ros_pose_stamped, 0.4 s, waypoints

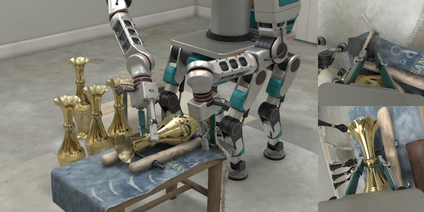R 652 210 370, 33 55 -77, -3 -81 -59, 49. L 465 308 328, -21 0 -98, 98 1 -21, 30. Camera 1667 1412 1152, -61 -69 -39, -75 66 0
right_pose: {position: {x: 0.6515, y: 0.2099, z: 0.3698}, orientation: {x: -0.937, y: 0.065, z: -0.156, w: 0.305}}
right_gripper: {position: 0.0494}
left_pose: {position: {x: 0.4645, y: 0.3081, z: 0.3278}, orientation: {x: -0.700, y: -0.707, z: 0.072, w: 0.076}}
left_gripper: {position: 0.0303}

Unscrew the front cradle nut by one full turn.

right_pose: {position: {x: 0.6507, y: 0.2103, z: 0.3702}, orientation: {x: -0.938, y: 0.066, z: -0.155, w: 0.303}}
right_gripper: {position: 0.0358}
left_pose: {position: {x: 0.4581, y: 0.3075, z: 0.3270}, orientation: {x: -0.695, y: -0.703, z: -0.106, w: -0.106}}
